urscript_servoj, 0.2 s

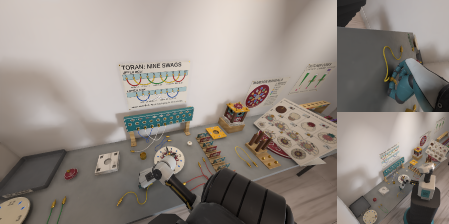R joints -14 12 119 43 -71 -84, 362 -188 -1, 43 -7 -90, 18 98 0, 4, tips 17 31 106, 19 55 107, 7 45 63, -10 43 56, -22 42 51. Torso joints 417. Base. Head -45 35. Camera 55 -66 717, 58 -58 -58, -71 -71 0
servoj([-0.2454, 0.2074, 2.0710, 0.7418, -1.2465, -1.4693])
rq_move(245)
set_thumb([0.017, 0.031, 0.106])
set_index([0.019, 0.055, 0.107])
set_middle([0.007, 0.045, 0.063])
set_ring([-0.010, 0.043, 0.056])
set_little([-0.022, 0.042, 0.051])
set_torso([0.417])
set_base([0.000, 0.000, 0.0000])
set_head([-0.7843, 0.6101])

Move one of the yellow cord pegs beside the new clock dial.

servoj([-0.2445, 0.2077, 2.0701, 0.7421, -1.2467, -1.4694])
rq_move(254)
set_thumb([0.016, 0.032, 0.105])
set_index([0.020, 0.051, 0.105])
set_little([-0.021, 0.042, 0.052])
